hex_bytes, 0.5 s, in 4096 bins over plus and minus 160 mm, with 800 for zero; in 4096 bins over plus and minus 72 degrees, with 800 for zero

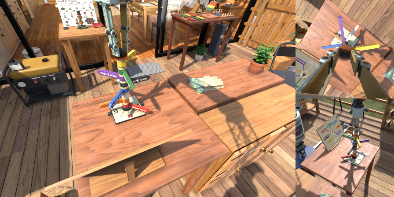R -108 247 576, 0 100 0, 61 0 79, 39. Base. Camera 617, 2 68 74, 100 -3 0

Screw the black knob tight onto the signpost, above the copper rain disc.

8028098037FF80530FC7C800800800
